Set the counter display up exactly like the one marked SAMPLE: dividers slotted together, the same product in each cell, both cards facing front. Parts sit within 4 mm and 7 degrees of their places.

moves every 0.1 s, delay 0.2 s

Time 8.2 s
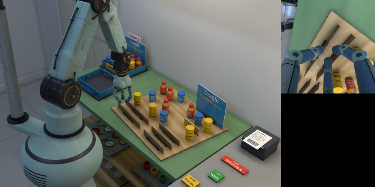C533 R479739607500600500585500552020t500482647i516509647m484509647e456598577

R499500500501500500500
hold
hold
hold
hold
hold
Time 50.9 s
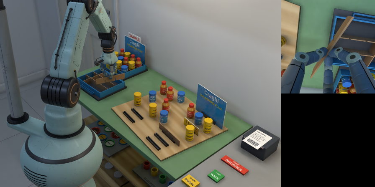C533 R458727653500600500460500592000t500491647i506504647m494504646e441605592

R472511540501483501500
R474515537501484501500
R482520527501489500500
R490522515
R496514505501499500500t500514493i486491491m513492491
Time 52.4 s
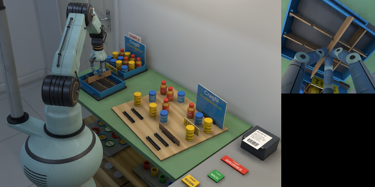C533 R444739674498600490435506575000t500491647i506505647m494505646e435626610

R501503501
R501502501
R501503501
R500506500501500499500
R499508499501500498500
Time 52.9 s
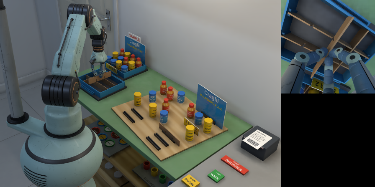C533 R444741675498600490435506575000t500491647i506505647m494505646e436628611

R498509499501500498500
R499510499502500498500
R500510500
R500509499
R500508500
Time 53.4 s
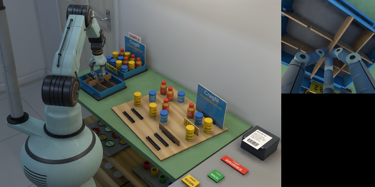C533 R444746674502600493435507575000t500491647i506505647m494505646e435629612

R500506500
R500504500
hold
hold
Rt500513493i487491491
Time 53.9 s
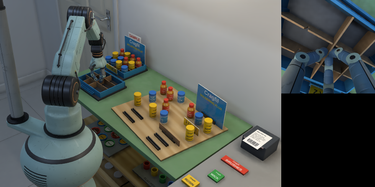C533 R443748674502600493435507576000t500491647i506505646m494505646e435630613

Rt500508495i492494494m507494494
Rt500498498i502499498m498499498
Rt500492499i509503500m492503500
Rt500492500i510504501m491504501
Rt500493501i510504502m490504502
Rt500497500i509504502m490504502
Rt500499500i509503502m491503502
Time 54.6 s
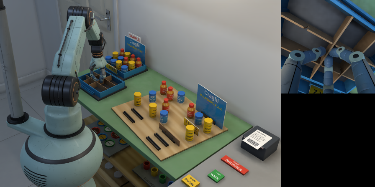C533 R444748674502600493435506576011t500483646i510507645m490507645e435630612

Rt500501500i510503503m491503503
Ri511503504m490503504
Ri511503504m490503504
R499501500i512504504m489503504
R499500500i513504504m489503504
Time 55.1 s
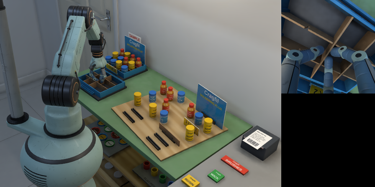C533 R444748674501600493435506576014t500482647i511508645m488508645e435630612

R500500501m489503504
R500500501i513503505
Ri513503504m489503503
Ri512503504
hold
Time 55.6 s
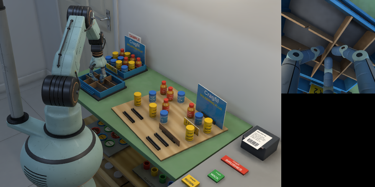C533 R444747674501600493435506576018t500483647i515509646m486509647e435630612

hold
R499496500
R500489499i512503504m489503503
R505480493500501500500m492502502
R511474486500504500500m497500501
R520475476500510500500i495499498m506498498
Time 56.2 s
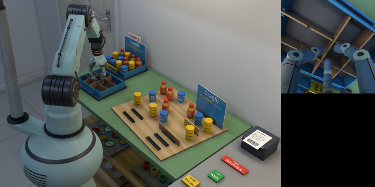C533 R444743673501600493435506576031t500483647i525511650m476511649e435626610

R527482467500516500500i491498497m508498498
R532488463499518500500i491498497m507498498
R533493462499518500500t500499500
R533496462499518500500i497499499
R533497461499519500500
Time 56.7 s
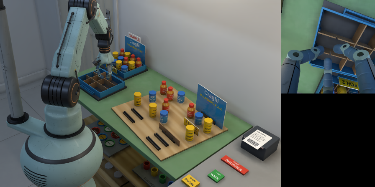C533 R458734656500600493458506591022t500482647i517510647m483509647e443612598

R532499461500519500500
R532500461500518500500
R533500461500518499500
R533500461500518499500
R532500461500518499500
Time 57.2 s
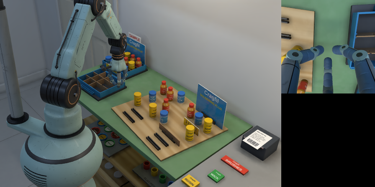C533 R475733634497600494492505600021t500482647i516509647m484509647e452604587

R532500461501518499500
R532500462501518499500
R532500461500519499500
R532500461500518499500
R533500461500518499500
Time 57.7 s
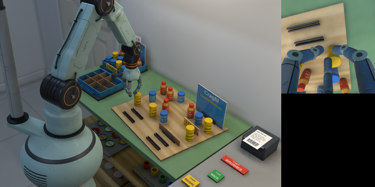C533 R492733612497600497527504596021t500482647i516509647m484509647e461600576

R532500461500518499500
R532500461500518499500
R532501461500518499500
R533501461500519499500
R532502461500518498500
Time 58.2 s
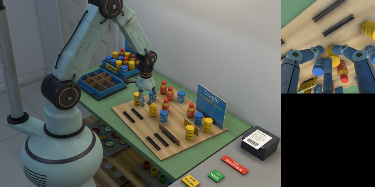C533 R509733590497600499558502581021t500482647i516509647m484509647e470598564

R532503461500518498500
R531506462500518499500
R531509463499518499500
R524514471499513499500
R515517482499507499500
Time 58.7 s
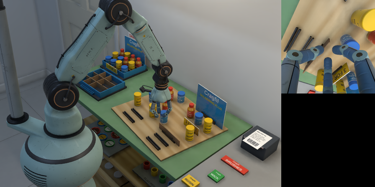C533 R526736569499600500583501556021t500482647i516509647m484509647e480601554

R506512492499503499500
R502504498
R500500500500500499500
hold
R501500499
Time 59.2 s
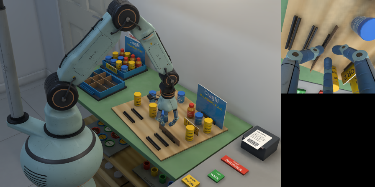C533 R530740564500600500586500551021t500482647i516509647m484509647e484605553

R504505493
R508510487
R509514486
R507516489
R504514494
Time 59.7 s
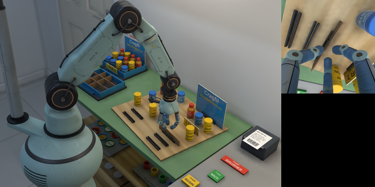C533 R533744560500600500586500551021t500482647i516509647m484509647e488607551

R501511498
R500506500
hold
hold
Rt500505500i495497500m505497500
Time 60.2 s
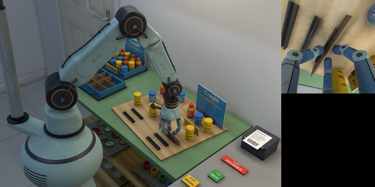C533 R533749558500600500586500551021t500482647i516509647m484509647e491611551

hold
Rt500505500i495497500m505497500
Rt500505500i495497500m506497500
Rt500505500i495497500m506497500
Rt500506500i495497500m506497500
Rt500500499i494496499m501499499
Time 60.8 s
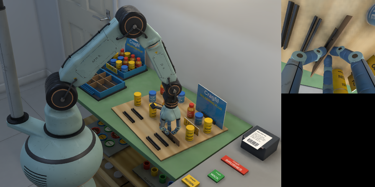C533 R533749558500600500586500551006t500489647i509506647m491505648e491611551

Rt500505497i494496496m506495496
Rt500510494i490493492m511492492
Rt500514493i488492490m515491490
Ri489492492m513491491
Rt500511494i488492492m513491491
